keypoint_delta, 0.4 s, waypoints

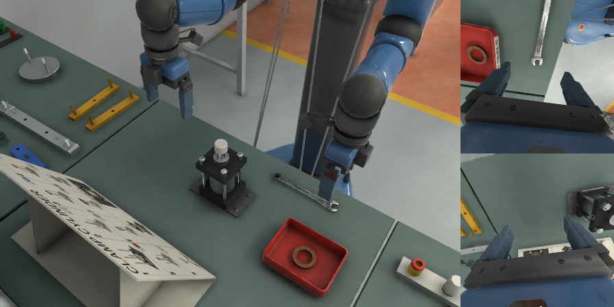R -144 577 680, -2 100 -3, 81 0 -59, 94. L 220 648 516, 0 100 0, 60 0 80, 94. Base. Camera 1599, -1 74 67, 100 1 0

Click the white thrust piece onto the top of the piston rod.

done
